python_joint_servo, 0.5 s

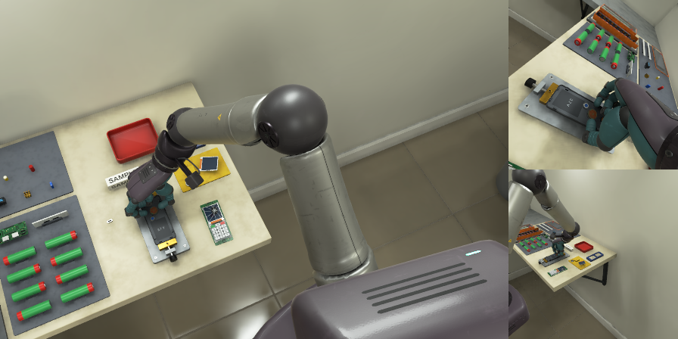R joints 3 41 10 96 -136 -48 77, 504 160 15, -14 3 -99, 19 98 0, 13, tips 17 27 106, 17 67 108, 6 44 75, -10 40 67, -21 39 60. Torso joints 647. Base. Camera -17 304 1089, 39 -31 -87, -58 -81 3
arm.servo_j([0.049, 0.724, 0.181, 1.682, -2.382, -0.842, 1.343])
arm.gripper.move(0.013)
arm.move_thumb(0.017, 0.027, 0.106)
arm.move_index(0.017, 0.067, 0.108)
arm.move_middle(0.006, 0.044, 0.075)
arm.move_ring(-0.010, 0.040, 0.067)
arm.move_little(-0.021, 0.039, 0.060)
torso.move(0.647)
base.move(0.000, 0.000, 0.000)

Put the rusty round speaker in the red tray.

arm.gripper.move(0.006)
arm.move_thumb(0.018, 0.030, 0.106)
arm.move_index(0.019, 0.056, 0.107)
arm.move_middle(0.006, 0.044, 0.073)
arm.move_ring(-0.010, 0.040, 0.065)
arm.move_little(-0.021, 0.039, 0.059)
